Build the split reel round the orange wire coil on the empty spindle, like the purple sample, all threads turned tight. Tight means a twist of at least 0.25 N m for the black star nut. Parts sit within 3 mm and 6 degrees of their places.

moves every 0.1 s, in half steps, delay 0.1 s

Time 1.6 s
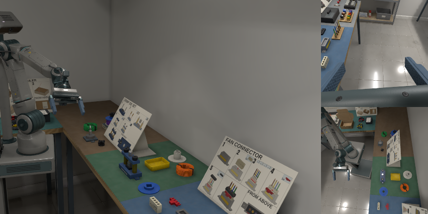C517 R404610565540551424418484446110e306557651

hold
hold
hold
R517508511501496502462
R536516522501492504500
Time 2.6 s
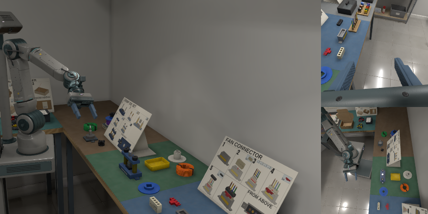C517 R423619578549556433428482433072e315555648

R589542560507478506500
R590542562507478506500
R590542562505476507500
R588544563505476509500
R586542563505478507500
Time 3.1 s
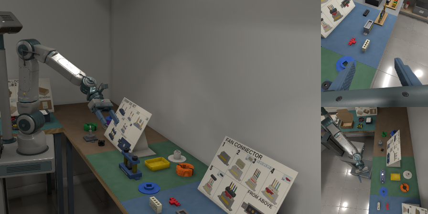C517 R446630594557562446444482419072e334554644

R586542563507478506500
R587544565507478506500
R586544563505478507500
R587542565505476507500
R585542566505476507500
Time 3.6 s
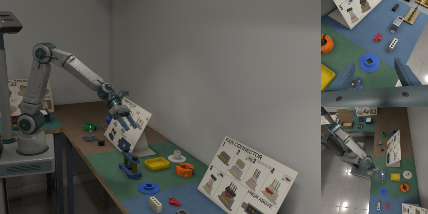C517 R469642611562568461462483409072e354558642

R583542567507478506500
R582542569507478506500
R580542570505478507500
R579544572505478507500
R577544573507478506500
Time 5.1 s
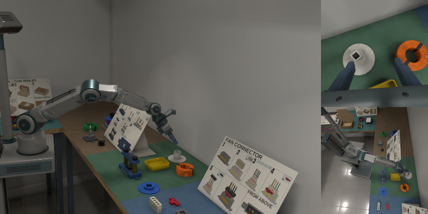C517 R524680670555583511524497403072e411602635

R515556563504482505500
R508542542503488503500
R502518523
hold
R500500500
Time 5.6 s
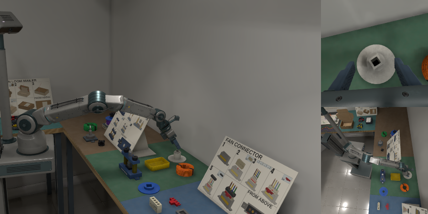C517 R527691682551584519535500406072e419617640

hold
hold
hold
R504512500
R509528501
R515550505502498499500e516550498
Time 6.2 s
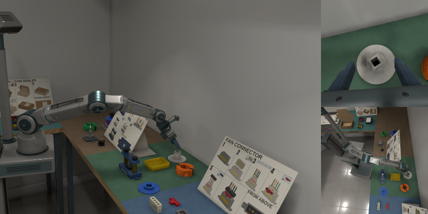C517 R527691682551584519535500406072e419618640

R520558507e518566497
R519556505e519566504
R517542506e511554506
R510530505e508540505
R505520502e507528502
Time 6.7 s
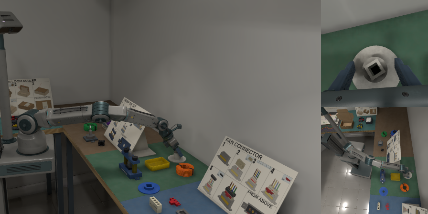C517 R532705684551584520536501407072e423633641

R503510501e503512501
hold
hold
R500500500500500500460
hold
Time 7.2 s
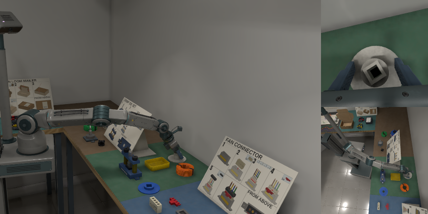C517 R533708684551584520536501407072e423636641

hold
hold
hold
hold
R504478494500502500500
R508456486e498492488
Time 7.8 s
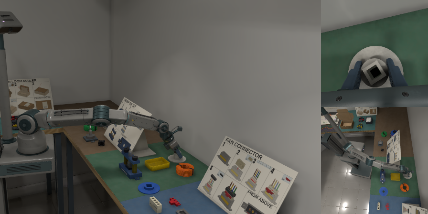C517 R533707684551584520536501407043e423636641

R504424471500502500500e494472472
R494410457500504500500
R470410443500506500500
R443430434500508500500
R423446429500508500500
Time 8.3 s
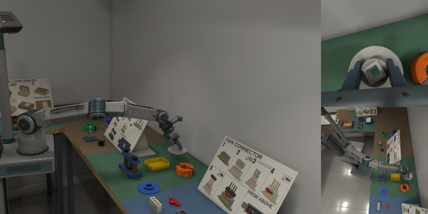C517 R530688674552584518532500405043e420625633

R415456430501508502500
R411462429501508502500
R411464429501508502500
R408462434501508502500
R404462445499508503500e418420465
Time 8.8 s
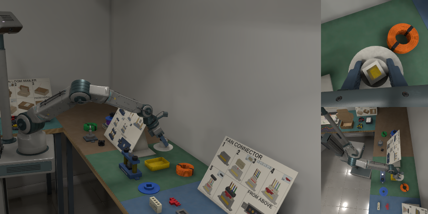C517 R508677655553583514525501403043e403598614

R397466460498510501500e414418482
R392470475500510500500e413418501
R389476502500508500500
R391482523501506502500
R396492546501506502500
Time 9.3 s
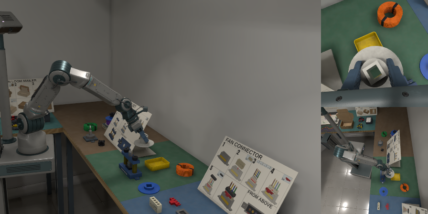C517 R484669648554583510518500402043e381577612

R404500563500506500500
R412504579
R420506587500504500500
R422510588
R424512587501502502500
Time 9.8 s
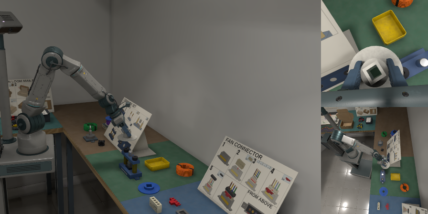C517 R459669664555583508513500401043e366563633

R425510589500502500500
R424510587500504500500
R425510589500504500500
R425510589501504502500
R424512587
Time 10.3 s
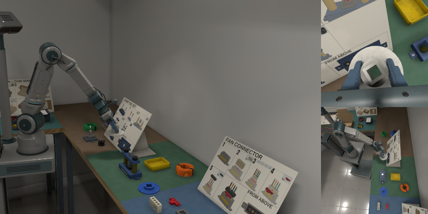C517 R437672690555583506510500401043e358559647

R424512587500504500500
R424510587e513506529
R425510589500502500500e518510531
R426510586500502500500
R425510589500504500500
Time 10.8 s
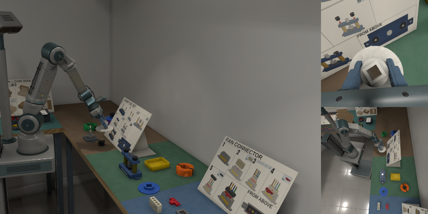C517 R419675710555583504508500400043e359560656

R425510589
R424512587501502502500
R426510586503502501500
R429510583
R442508567500502500500
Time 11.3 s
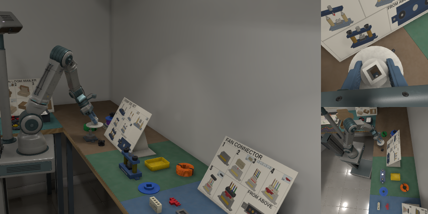C517 R397678735555584503505500400043e365565670

R458506548
R479502523
R494500507
hold
hold
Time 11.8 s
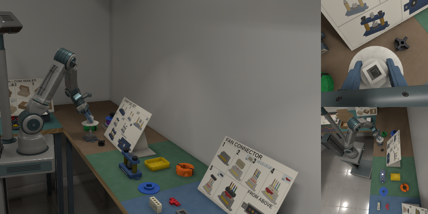C517 R390679743555584502504500400043e367569679

hold
R499514503
R498532505
R500550504501502502500e529530532
R500558500e532534533
R499550498
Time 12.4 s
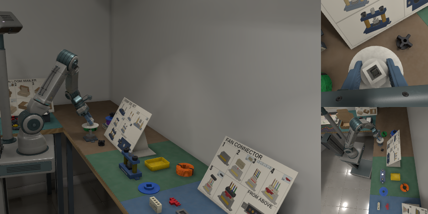C517 R390685744554584502503500400043e370572683

R498540501
R500538500
R499542498
R500536500
R500526500
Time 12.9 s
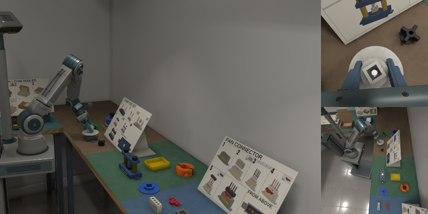C517 R390697744554584502503500400043e375579690

R500514500
hold
hold
R499504498500500500525
hold
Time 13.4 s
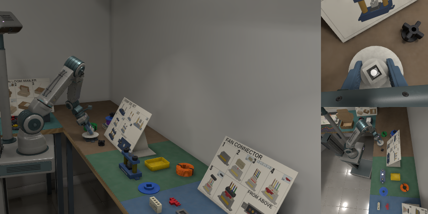C517 R389700744554584502503500400045e376581692

R502502499
hold
R497488499
R494468500
R487440499
R480412499
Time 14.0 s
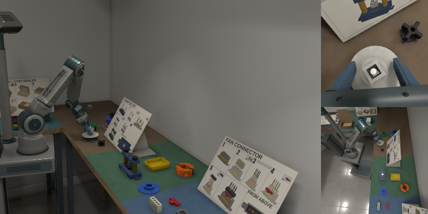C517 R389698744554584502503500400068e375580690

R480394493e452440437
R486388486e446440426
R500396468500500500540e439442419
R519408448500502500540e427446410
R537430428500502500540e423454412
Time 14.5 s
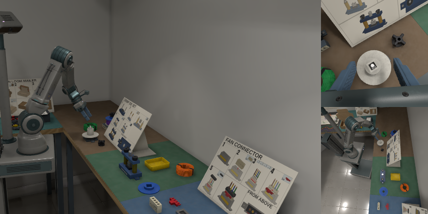C517 R386672741554584502503501400068e362565673

R553456415498502501540
R566478408498500501540
R569492407500500500540
R569498407500502500531
R569500407
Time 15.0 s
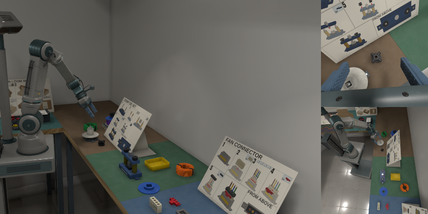C517 R400661720554584502503501400108e342556655

R572500408
R572500408
R574500409
R578500414
R582498417500502500500
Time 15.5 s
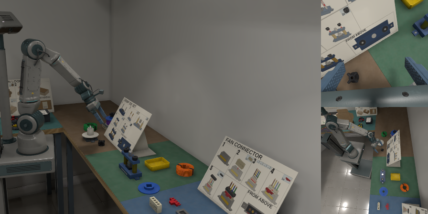C517 R417661698554584502502501400110e336555651

R585498420
R587498426
R591498429
R594498432
R597498435499502498500
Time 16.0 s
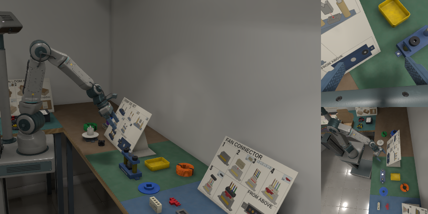C517 R441661676554584501501501400110e347556646

R600498442e576522458
R601500446e578528453
R605500449500502500500e577534455
R607498455
R608498458
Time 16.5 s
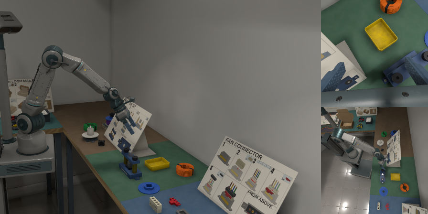C517 R468661661554584501500501400110e367563636

R610498462
R610498464
R612498468
R612500468499502498500
R610504469
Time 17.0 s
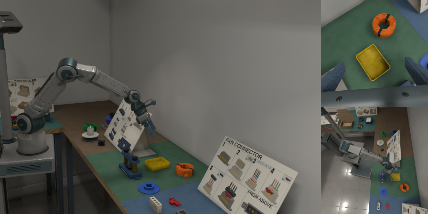C517 R497661651554584500500501400110e387577626

R608516469
R607530472
R595552474
R580574480499502498500
R559592486
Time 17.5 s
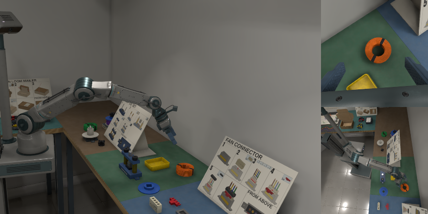C517 R524667642554584500499501400110e408600624

R539602491
R522596496
R508574499
R501544502
R499518503
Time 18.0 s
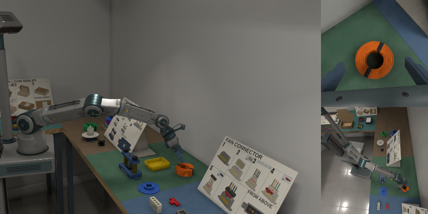C517 R534691640554584499498500400110e417619626

hold
hold
R504512500
R511526500
R517548500
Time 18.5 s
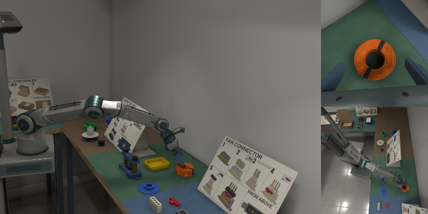C517 R534695640555584499498500400110e418621627

R523556500
R522554500
R517542500
R510528498
R506518500
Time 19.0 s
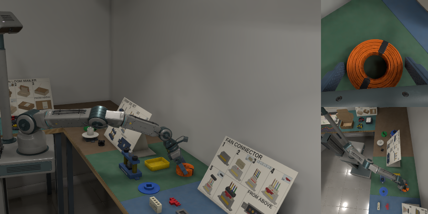C517 R539707640554584499498500400110e422635630

R505510502
hold
R500500500
R497498499500500500474
hold
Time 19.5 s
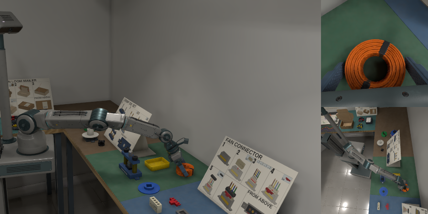C517 R540709640554584499498500400110e423638631

R500500500
hold
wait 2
R500478500
R498452501
R494416500500496500500
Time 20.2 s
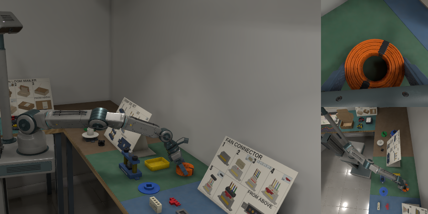C517 R540707640554584499498500400093e423637631

R484392502500494500500
R473382502500494500500
R460386502500494500500
R444396504500490500500
R429406504500490500500
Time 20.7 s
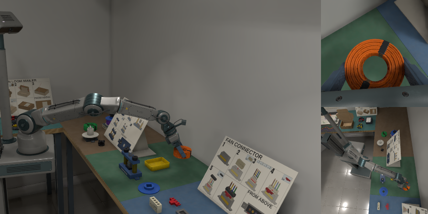C517 R533681641554584501503500400093e417617627

R412422506500488500500e429396454
R400438506500488500500
R391458507500488500500
R385472508501488502500
R381488509501486502500e417430468
